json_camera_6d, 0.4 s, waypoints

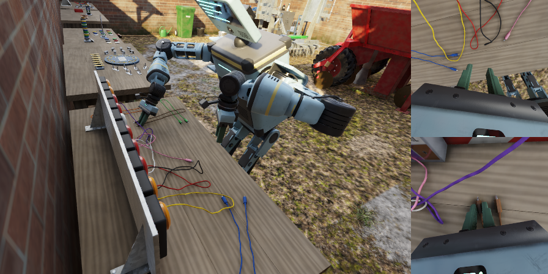R -363 -77 1232, -47 87 13, -70 -46 55, 13. L 51 -3 817, -17 81 56, -6 -57 82, 32. Base. Camera 686, 9 -82 -57
{"right": {"position": [-0.363, -0.077, 1.232], "rotation": [-0.534, -0.169, -0.829, -0.702, -0.459, 0.545], "gripper": 0.013}, "left": {"position": [0.051, -0.003, 0.817], "rotation": [-0.983, -0.111, -0.145, -0.056, -0.574, 0.817], "gripper": 0.032}, "base": [0.000, 0.000, 0.000]}

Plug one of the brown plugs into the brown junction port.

{"right": {"position": [-0.364, -0.078, 1.233], "rotation": [-0.534, -0.167, -0.829, -0.700, -0.461, 0.544], "gripper": 0.000}, "left": {"position": [0.050, -0.003, 0.817], "rotation": [-0.983, -0.111, -0.145, -0.056, -0.573, 0.817], "gripper": 0.032}, "base": [0.000, 0.000, 0.000]}
